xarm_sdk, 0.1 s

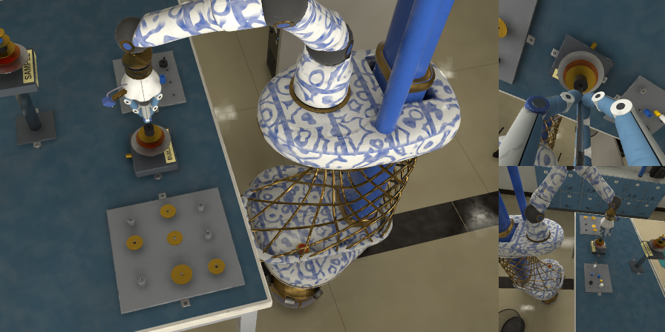R 511 15 959, 1 0 -100, 0 -100 0, 1, tips 0 -10 146, 3 6 145, -5 6 146. Base. Camera 524 940 2028, -17 -55 -82, -97 25 3
arm.set_servo_cartesian([511.1, 14.8, 958.8, 179.9, -0.7, 0.2])
arm.set_gripper_position(3)
arm.move_thumb(0.0, -9.6, 146.0)
arm.move_index(3.5, 6.5, 145.4)
arm.move_middle(-5.4, 5.7, 146.0)
base.move(0.0, 0.0, 0.0)

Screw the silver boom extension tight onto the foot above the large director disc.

arm.set_servo_cartesian([509.1, 15.8, 958.6, 180.4, -0.5, -27.6])
arm.set_gripper_position(0)
arm.move_thumb(1.0, 0.6, 140.6)
arm.move_index(-7.6, 0.0, 137.8)
arm.move_middle(1.4, -9.9, 137.8)
base.move(0.0, 0.1, 0.0)
